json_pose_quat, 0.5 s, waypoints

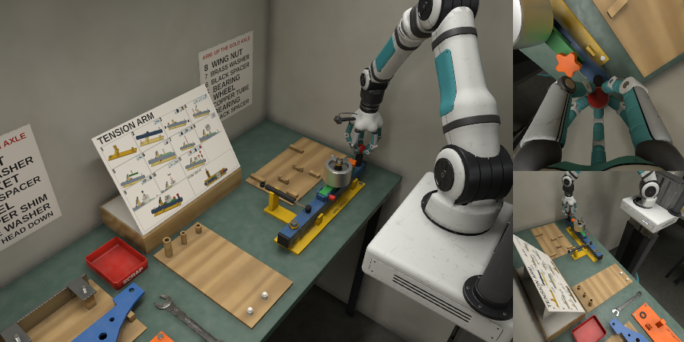R 444 -364 134, 0 0 -100, -9 -100 0, 27, tips 0 -22 146, 21 -7 146, 13 18 146, -12 18 146, -21 -7 145. Base. Camera -17 802 953, 49 -62 -61, -78 -63 2
{"arm": {"position": [0.444, -0.364, 0.134], "rotation": [0.001, -0.999, 0.045, 0.001], "gripper": 0.027, "thumb": [0.000, -0.022, 0.146], "index": [0.021, -0.007, 0.146], "middle": [0.013, 0.018, 0.146], "ring": [-0.012, 0.018, 0.146], "little": [-0.021, -0.007, 0.145]}, "base": [0.000, 0.000, 0.000]}

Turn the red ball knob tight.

{"arm": {"position": [0.444, -0.364, 0.135], "rotation": [0.001, -0.841, 0.540, -0.001], "gripper": 0.012, "thumb": [0.000, -0.002, 0.134], "index": [-0.005, 0.003, 0.129], "middle": [-0.004, -0.006, 0.128], "ring": [0.003, -0.006, 0.128], "little": [0.005, 0.002, 0.129]}}
